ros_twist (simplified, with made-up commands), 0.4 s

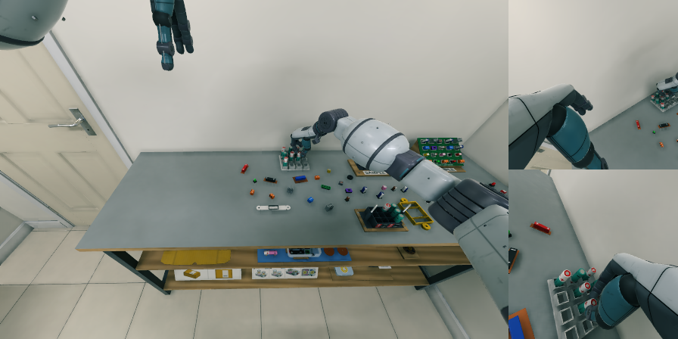R 896 -239 74, 8 -10 -99, 74 67 0, 3, tips 22 41 153, 25 73 154, 9 54 88. L 656 159 552, 0 0 -100, -100 0 0, 119, tips 21 14 152, 30 -130 154, 6 -130 154. Base. Camera 188 -1 646, 72 -1 -70, -2 -100 0

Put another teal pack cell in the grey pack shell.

right_twist: {linear: {x: -0.026, y: -0.020, z: 0.097}, angular: {x: 0.00, y: 0.00, z: -0.06}}
right_gripper: {position: 0.000}
right_thumb: {thumb_x: 0.000, thumb_y: 0.000, thumb_z: 0.000}
right_index: {index_x: 0.000, index_y: 0.000, index_z: 0.000}
right_middle: {middle_x: 0.000, middle_y: 0.000, middle_z: -0.009}
left_twist: {linear: {x: 0.000, y: 0.000, z: 0.000}, angular: {x: 0.00, y: 0.00, z: 0.00}}
left_gripper: {position: 0.119}
left_thumb: {thumb_x: 0.000, thumb_y: 0.000, thumb_z: 0.000}
left_index: {index_x: 0.000, index_y: 0.000, index_z: 0.000}
left_middle: {middle_x: 0.000, middle_y: 0.000, middle_z: 0.000}
cmd_vel: {linear: {x: 0.000, y: 0.000}, angular: {z: 0.000}}
